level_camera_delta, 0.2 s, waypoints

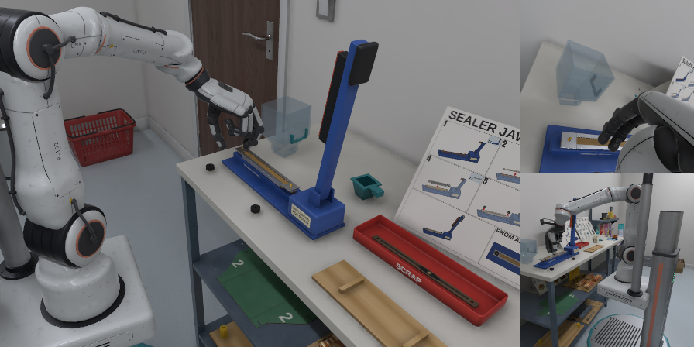R -63 561 1094, 3 100 2, 100 -4 7, 43, tips 21 34 177, 34 99 178, 9 99 178, -14 57 94, -30 56 85. Base. Camera 670, 1 52 86, 100 -1 0

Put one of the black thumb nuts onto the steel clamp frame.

R450504521499533503501t500500499m500499500r500500500l499500499 B500500500
